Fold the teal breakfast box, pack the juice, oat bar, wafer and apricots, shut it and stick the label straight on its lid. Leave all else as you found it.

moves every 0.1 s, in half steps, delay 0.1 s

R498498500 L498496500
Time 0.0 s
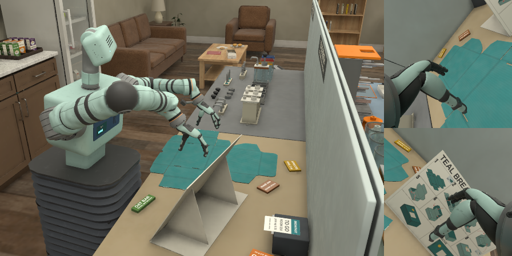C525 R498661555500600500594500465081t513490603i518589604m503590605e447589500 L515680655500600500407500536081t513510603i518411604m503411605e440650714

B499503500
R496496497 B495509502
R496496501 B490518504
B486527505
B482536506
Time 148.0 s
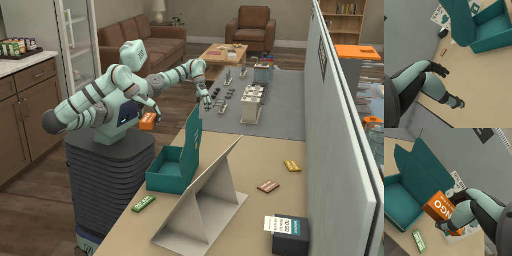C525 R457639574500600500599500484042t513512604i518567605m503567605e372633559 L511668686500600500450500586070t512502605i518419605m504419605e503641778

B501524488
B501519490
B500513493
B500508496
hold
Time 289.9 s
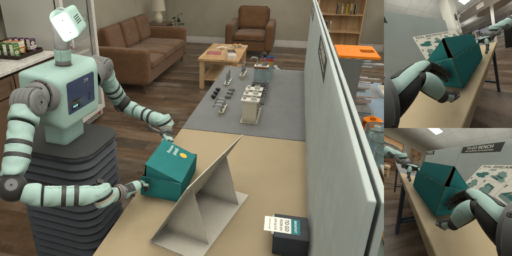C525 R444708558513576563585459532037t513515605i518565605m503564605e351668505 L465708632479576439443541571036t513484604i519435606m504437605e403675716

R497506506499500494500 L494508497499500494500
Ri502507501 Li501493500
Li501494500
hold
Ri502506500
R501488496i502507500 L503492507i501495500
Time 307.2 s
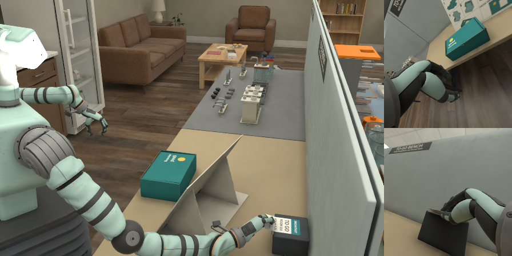C525 R559698498569541560559421486000t513535603i519542604m504549606e453673452 L394671616500600500401500484035t513485604i518436605m504437605e298632620

Rm500489494
R494496499
R490492498
R484486500
R480480501
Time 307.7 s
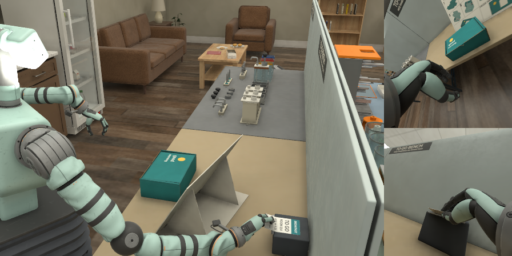C525 R559698499569541560560421486000t511536603i518542604m503548605e452673451 L394671616500600500401500484035t513485604i518436605m504437605e298632620

R474462500
R474446496t505516492i498489494m500494497
R482434487t504513494i498491495m500496498
R487426478t505516493i497490495m500495498
R484424463t504515494i497491496
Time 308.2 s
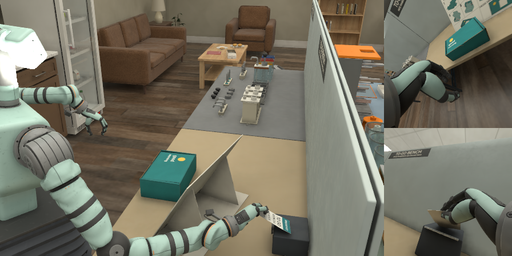C525 R553685497568542560560421486000t512535603i518542603m503546604e444678446 L394671616500600500401500484035t513485604i518436605m504437605e298632620

R476430448t506516492i501489495
R462450429t507519491i502487494m501495498
R452470416t506520490i501486493
R448480407t505521490i499485493m501494498
R448486407
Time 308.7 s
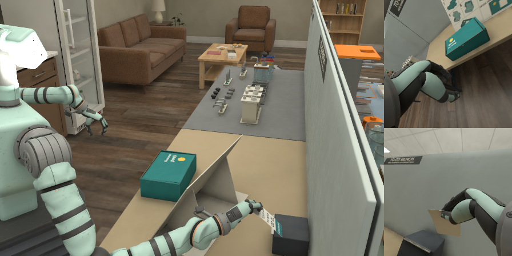C525 R543671479568542560560421486000t512535603i517542604m504545604e434678431 L394671616500600500401500484035t513485604i518436605m504437605e298632620

R456490420
R465492438
R479494464
hold
Rt505515494i498490495m499496498
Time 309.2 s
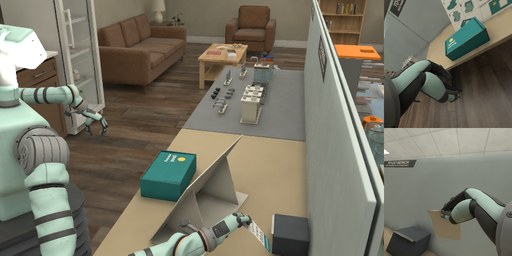C525 R534670463568541560560421486000t512535603i518542604m504545605e423671414 L394671616500600500401500484035t513485604i518436605m504437605e298632620

Rt505514494
Rm500496498
R498496498 B501504496
B502511488
B503519479
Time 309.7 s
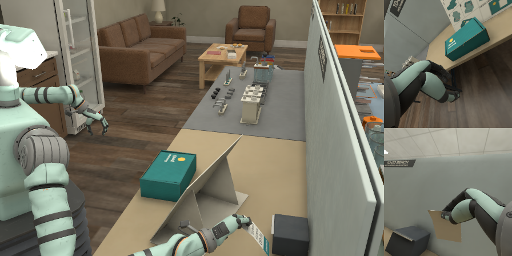C525 R534670462569541560560421485000t511535603i514542604m504545604e422671414 L395671616500600500401500485035t513485604i518436605m504437605e298632621

B505527471
B507535464
B508541457
B509547449
B511553443
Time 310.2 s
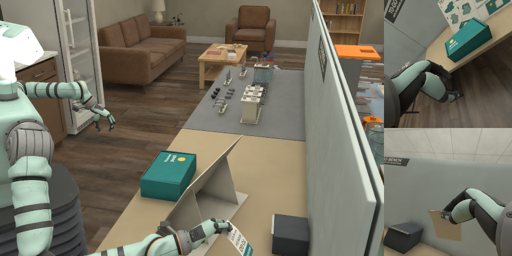C525 R518669456576541550557421477000t511535603i514542604m504545604e404671422 L401671627500600500400500498035t513485604i518436605m504437605e305632642

B512558439
B513562434
Rm500498499 B515565431
B515566429
B515567427
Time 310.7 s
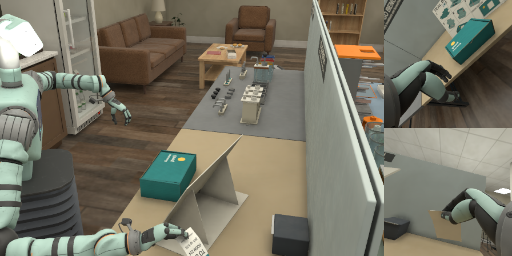C525 R488669449586541529550421464000t511535603i514542604m504545604e370671444 L417671644500600500403500523035t513485604i518436605m504437605e328632681

B515568427
B515568428
B515566430
B514563433
Ri502489494 B513559437
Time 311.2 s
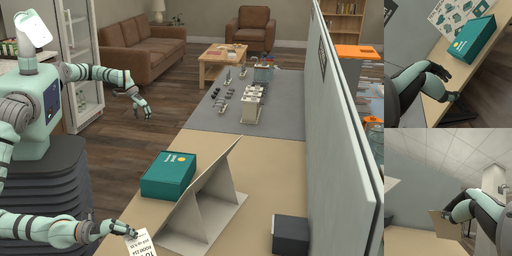C525 R454669451591541504538421452000t511535603i514542604m504545604e339671478 L440671658500600500413500549035t513485604i518436605m504437605e364632718

B512555441
B511550446
B509544452
B507537460
B506531468
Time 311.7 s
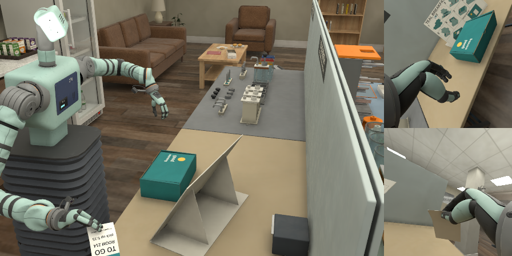C525 R431669459590541485527421445000t511535603i515542604m504545604e322671510 L459672664500600500425500566035t513485604i518436605m504437605e399632739

B504523476
B503515484
B502507492
hold
hold
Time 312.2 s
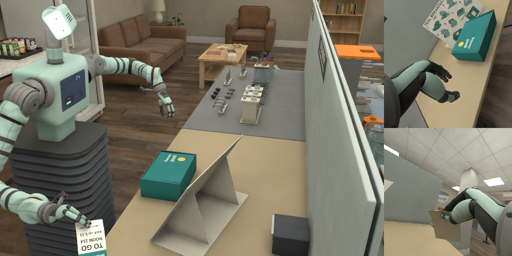C525 R423669462589541479523421443000t511535603i515542604m504545604e318671523 L466671665500600500429500571035t513485604i518436605m504437605e413632745

hold
hold
hold
hold
hold
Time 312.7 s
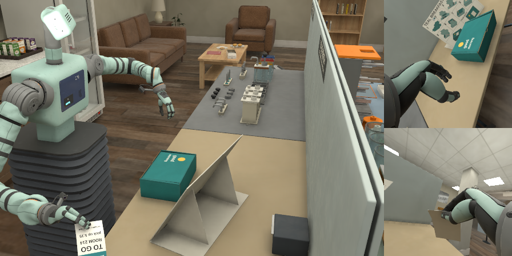C525 R423669461589541479523421443000t511535603i515542604m504545604e318671523 L466671664500600500429500571035t513485604i518436605m504437605e413632745

hold
R508498530500494498500t507513494i502490496 L510498473500512500500
R520498564502488498500t506511496i502492497m500499500 L526500447502524500500
R531500588503484496500t505510496i502493497 L540504427502534498500
R537500601503480496500 L544504412502540498500
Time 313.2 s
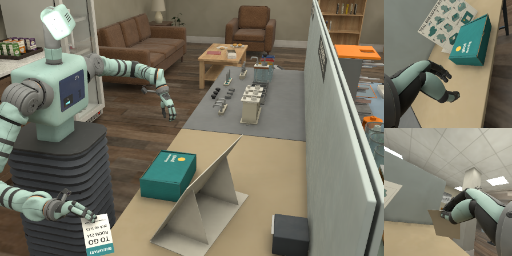C525 R426670470590541485526421444000t513535603i517542604m504545605e318673525 L469672657500600501438499579035t513485604i518436605m504437605e419635740

R538500607503478496500m500498499 L545502406502544498500
R536500607505478495500 L545502406502544498500
R534498609505478495500t504509497i499494498 L545502406501544496500e562524398
R534500609503478496500 L545502406501544496500
R536500609503478496500t504508497m500499499 L545504406501542496500
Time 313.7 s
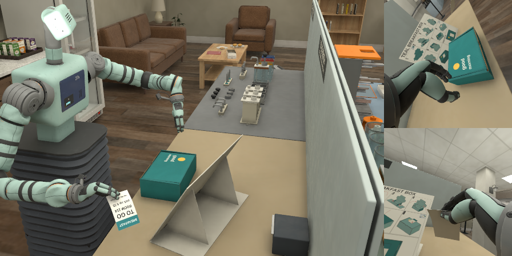C525 R438670500593537503533422447000t514535603i518543605m504546605e320678533 L483674630502600504476497597035t513485604i518436605m504437605e439643715

R538500607505476497500t503508497 L547504406501542496500
R538500607505476497500 L547504408501544496500
R536500607503478496500 L544502410501542496500
R536500609505478497500 L539502421501536496500
R536502609505478497500 L530502438501528496500
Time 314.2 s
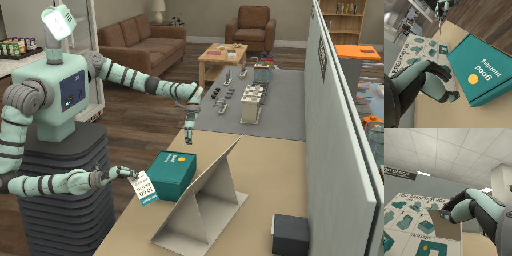C525 R449671530591534523541422452000t514535603i518543605m504546605e327683539 L495676605505600504516495599035t513485604i518436605m504437605e450640682

R536500609505478497500 L515500468501516496500
R538500609504478499500 L503496492
R537500611504476499500
R537500611504476499500
R538502609504478499500 L498498502
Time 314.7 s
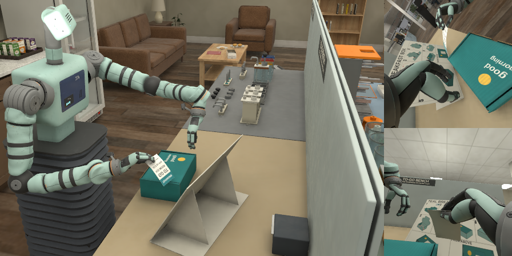C525 R460672560586530542548423457000t514535603i518543605m504546605e338687545 L498676598507600504526495596035t513485604i518436605m504437605e451635667

R538502605504480499500
R532500592502482498500
R525500575502484498500
R513500545502490500500
hold
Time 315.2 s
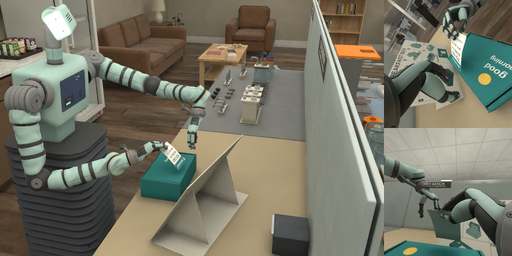C525 R469673585578527556553424463000t514535603i518543605m504546605e352688551 L499676598507600504526495596035t513485604i518436605m504437605e451635667

Rt502505498i499495497m500499500
Rt502504498i499496498m500500501
hold
hold
L498498502
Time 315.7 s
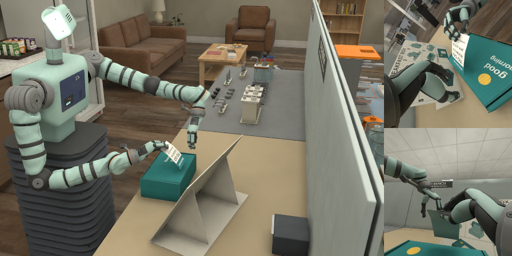C525 R469673585578527557554424463000t513534603i517543604m504546606e353688551 L498676598507600504526495596035t513485604i518436605m504437605e451635667

L497498504
hold
L498496502
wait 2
R496510499498500500500
R492524497494500497500
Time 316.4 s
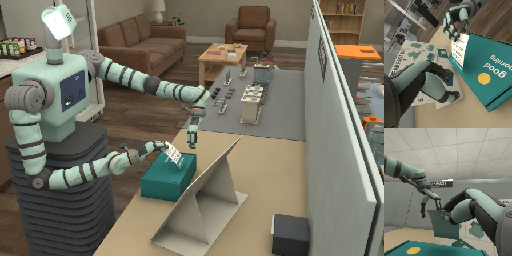C525 R469673585578527557554424463000t513534603i517543604m504546606e353688551 L499676599507600504526495596035t513485604i518436605m504437605e451635668

R492528497
R490526500498498500500
R485522504500498502500t502504499m500499499
R481518505501500504500
R479520507501500506500
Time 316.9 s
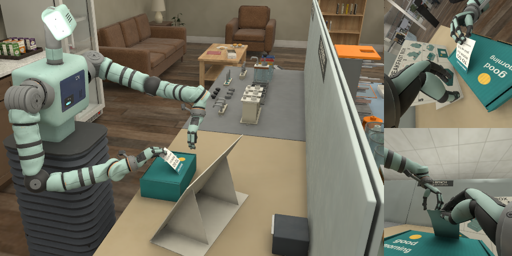C525 R467680585577528557553423466000t513534603i517543604m504546606e351688548 L499676599507600504526495596035t513485604i518436605m504437605e451635668

R479520507501500506500 L496498501498500498500
R483522505501500506500 L488504500496500485500
R485522504501500504500 L478510499492500470500
R487524504501500504500 L470516497489500456500
R490522502501500504500 L466520497486500449500
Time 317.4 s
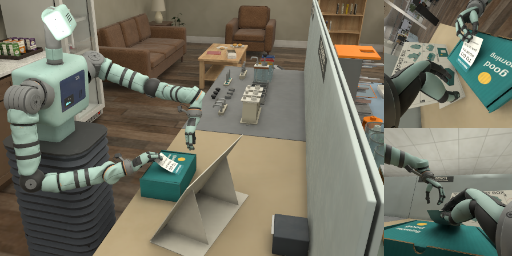C525 R462687586576532557557426464000t513534603i517543604m504546605e346688549 L497678598518598501525495597035t513485604i518436605m504437605e450640674

R494512501 L468518497487500453500
R498502502 L474514496489500464500
L485508496493500479500
hold
hold
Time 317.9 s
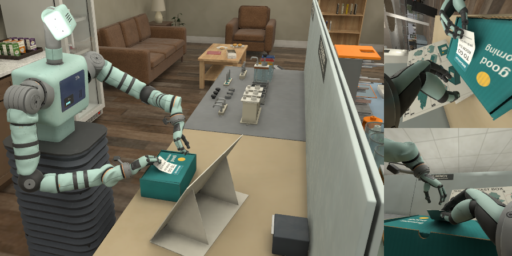C525 R461690587575533557559428464000t513534603i517543604m504546605e345688549 L491682597552585491523496597035t513485604i518436605m504437605e443653686

hold
Rt500502499i500498499m500499499 L486510488
Rt500501500i500499500 L472522473
Rt501503499i500498499 L467528466
Rt502504499i500497499 L469530467
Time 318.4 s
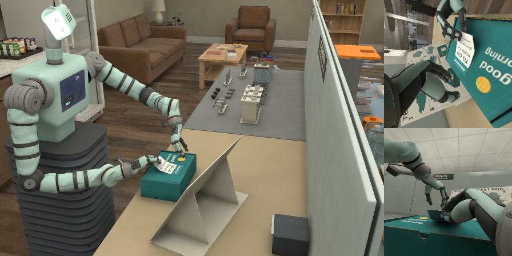C525 R461690587575533557559428464000t513534603i518543604m504546605e345688549 L488685594552585491523496597035t513485604i518436605m504437605e442655685

Rt502505499i500496499 L475528478
Rm500499500 L485526490
L492522497
Rt501504499i499497499 L496518499
R500494502t500501500i500499500
